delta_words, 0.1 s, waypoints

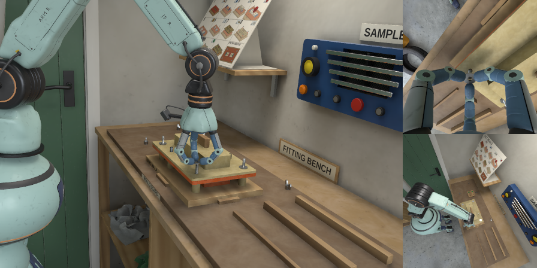R 8 360 941, 0 100 0, 76 0 65, 18, tips 0 -17 132, 14 8 132, -15 8 132. Base. Camera 475, 2 29 96, 100 -6 0

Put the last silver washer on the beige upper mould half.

R right 4 down 6 near 1 close 15t500502499i496497497m504498498 B500500500
